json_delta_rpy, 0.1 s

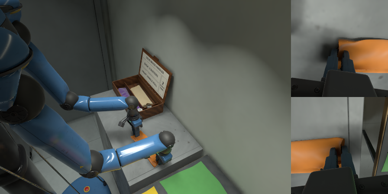R 493 -235 15, 0 15 -99, 5 -99 -15, 12. L 471 -19 15, 1 -16 -99, 6 -99 16, 12. Base. Camera 178 -635 880, 38 66 -65, 87 -50 0

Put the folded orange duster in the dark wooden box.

{"right": {"position": {"x": 0.0, "y": 1.3, "z": -0.6}, "grip": 0.07}, "left": {"position": {"x": -0.1, "y": -2.0, "z": 0.2}, "rotation": {"roll": -0.3, "pitch": 0.1, "yaw": 0.0}, "grip": 0.08}}
